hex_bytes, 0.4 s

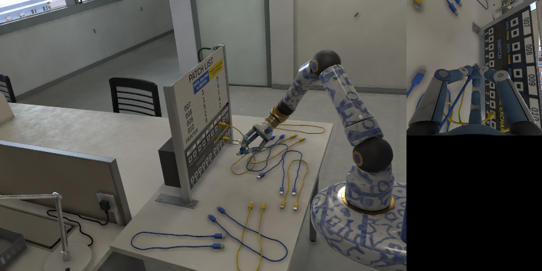R 77 805 1343, -77 54 -34, -59 -42 69, 4, tips 0 -12 145, 3 1 141, -10 11 146. Base. Camera 938, -6 47 88, 99 12 0

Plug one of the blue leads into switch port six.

85B86E8842D762CB31EA78008277E07CC7E67DA82D7EC7CD800800800
